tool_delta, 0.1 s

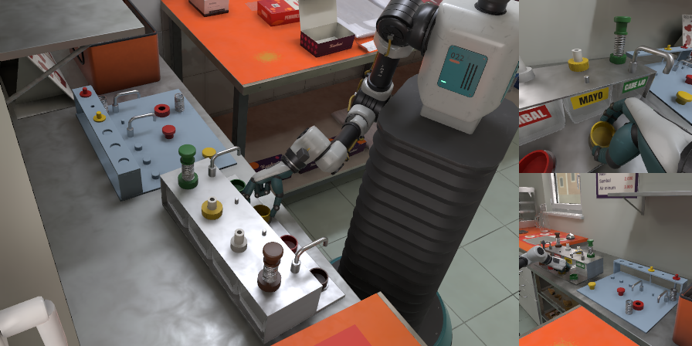R 72 993 964, -9 83 -56, -99 0 16, 43, tips 16 17 124, 24 75 125, 6 76 125, -10 43 56, -22 42 50. Base. Camera 1834, 5 67 74, 100 -7 0

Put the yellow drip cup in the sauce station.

R497500504500500500485t501513498i500494499m500493499r500500500l501499500 B500500500
